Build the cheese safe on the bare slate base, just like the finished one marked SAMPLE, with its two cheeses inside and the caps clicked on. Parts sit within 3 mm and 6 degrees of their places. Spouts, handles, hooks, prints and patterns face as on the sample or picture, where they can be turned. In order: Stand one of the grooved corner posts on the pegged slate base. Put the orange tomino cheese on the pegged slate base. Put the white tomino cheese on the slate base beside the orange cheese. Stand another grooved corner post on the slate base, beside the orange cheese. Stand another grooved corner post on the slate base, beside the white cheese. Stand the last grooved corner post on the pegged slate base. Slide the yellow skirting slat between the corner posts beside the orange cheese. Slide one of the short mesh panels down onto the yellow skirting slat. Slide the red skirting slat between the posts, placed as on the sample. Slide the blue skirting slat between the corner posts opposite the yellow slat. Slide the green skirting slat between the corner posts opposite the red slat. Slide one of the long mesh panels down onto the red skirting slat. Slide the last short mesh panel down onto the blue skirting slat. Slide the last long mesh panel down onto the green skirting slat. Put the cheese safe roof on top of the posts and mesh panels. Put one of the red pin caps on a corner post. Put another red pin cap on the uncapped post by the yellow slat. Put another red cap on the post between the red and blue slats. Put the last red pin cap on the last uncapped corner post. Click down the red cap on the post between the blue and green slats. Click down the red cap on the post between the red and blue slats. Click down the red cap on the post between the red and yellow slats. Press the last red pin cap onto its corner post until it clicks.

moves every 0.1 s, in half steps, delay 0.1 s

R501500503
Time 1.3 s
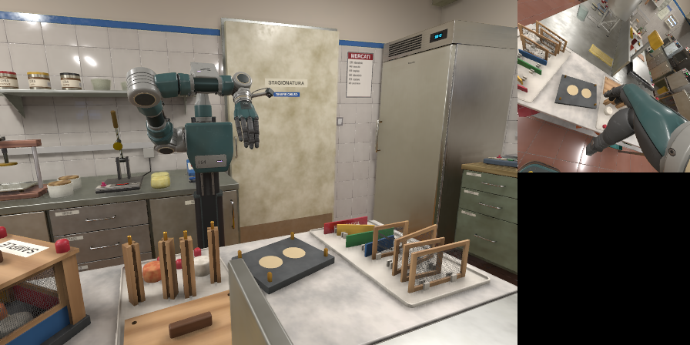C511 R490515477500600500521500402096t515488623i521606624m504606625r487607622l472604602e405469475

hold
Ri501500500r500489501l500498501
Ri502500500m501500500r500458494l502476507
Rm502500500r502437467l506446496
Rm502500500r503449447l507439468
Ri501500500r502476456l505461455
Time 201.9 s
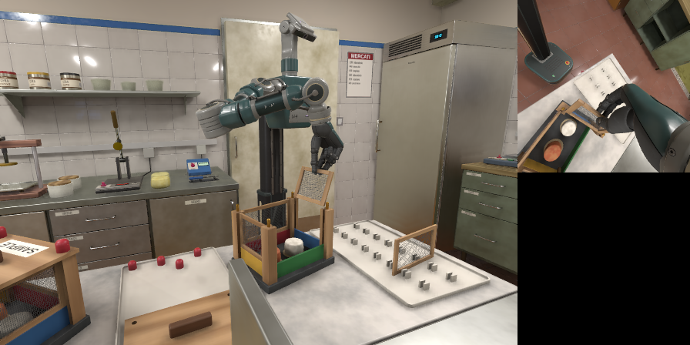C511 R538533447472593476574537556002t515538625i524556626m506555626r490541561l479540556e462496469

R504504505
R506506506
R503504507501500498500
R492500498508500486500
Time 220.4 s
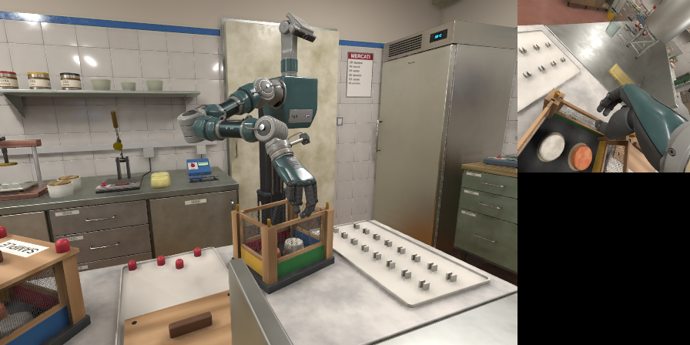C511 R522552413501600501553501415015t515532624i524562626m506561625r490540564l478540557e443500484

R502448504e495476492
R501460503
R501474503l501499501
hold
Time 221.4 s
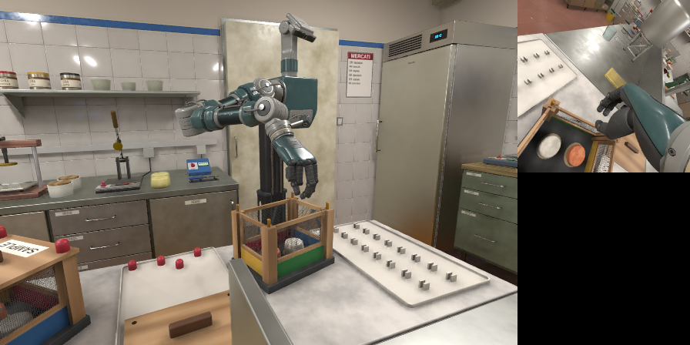C511 R522540413501600501553501415015t515532624i524562626m506561625r490540566l479539560e441495483

B500479488
B500472484
B499467481
B499463478
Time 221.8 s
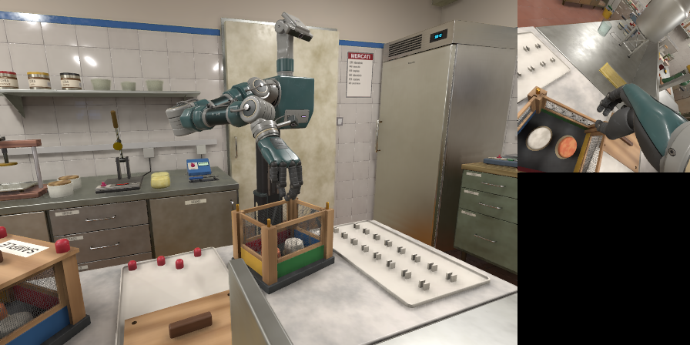C511 R510540409501600501550501414015t515532624i524562626m506561625r490540566l479539560e431495481

B499460476
B499458474
B499456473
B499455473
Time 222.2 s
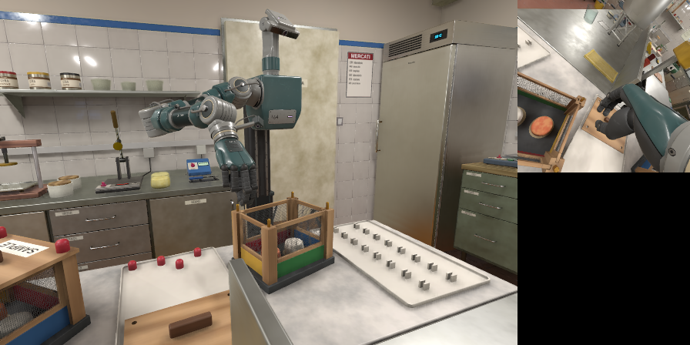C511 R483540401501600501544501410015t515532624i524562626m506561625r490540566l479539560e410495479

B499456473
R502498504 B498458475
B499461476
B499465479
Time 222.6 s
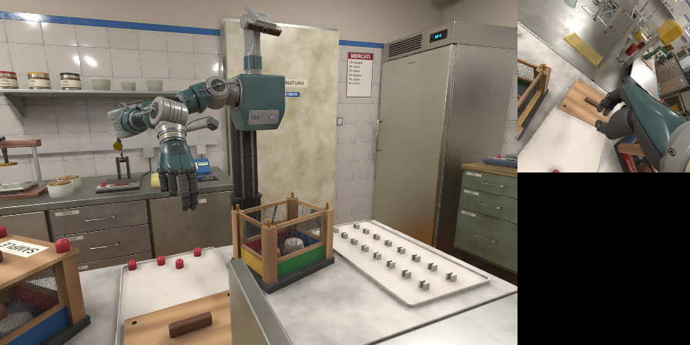C511 R452540395501600501537501407015t515532624i524562626m506561625r490540566l479539560e386495479

B500470482
B499476486
B500482489
B500489493
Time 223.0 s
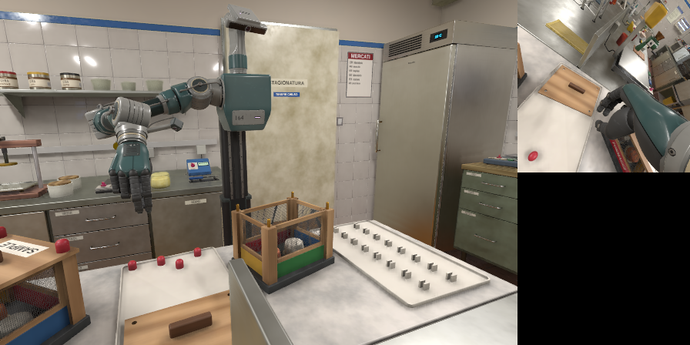C511 R431540393501600501531501405015t515532624i524562626m506561625r490540566l479539560e370495480

hold
hold
hold
hold
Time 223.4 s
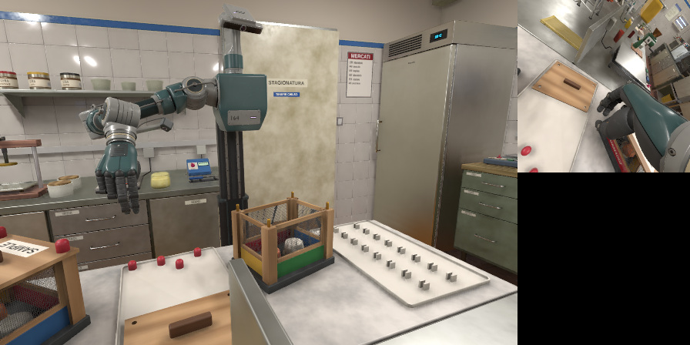C511 R427540393501600501530501405015t515532624i524562626m506561625r490540566l479539560e366495480

hold
hold
hold
hold
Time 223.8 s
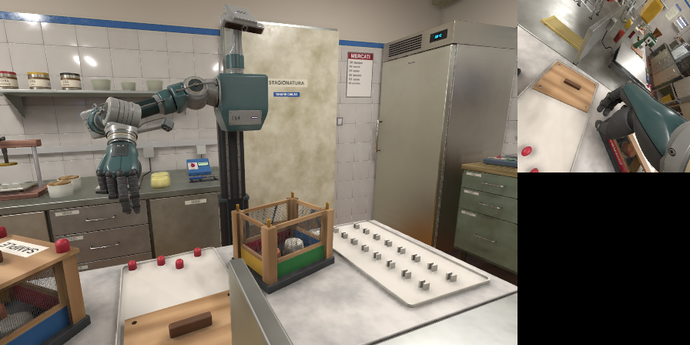C511 R427540393501600501530501405015t515532624i524562626m506561625r490540566l479539560e366495480

hold
R509498496t500497500i500503500m500503500
R519500488t500494500i500506500m500507500
R535512477500498500500m500506500
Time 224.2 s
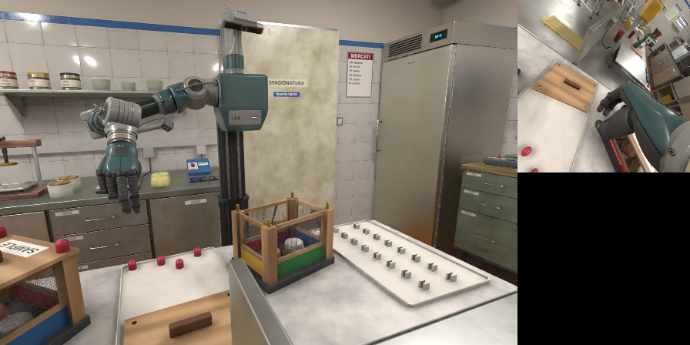C511 R427540392501600501530501405016t515531624i524562626m506562625r490540566l479539560e367495480

R546528467497496501500
R555544459496496500500
R563552454496494500500
R566558453496494500500
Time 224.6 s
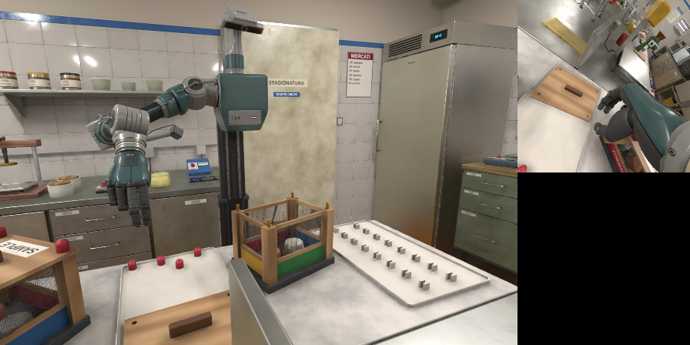C511 R436546385502600500532499405027t515526624i524567626m506568625r490540566l479539560e376504473

R567560452496494500500
R563564454496494500500
R560566455494494499500
R556570457494494499500
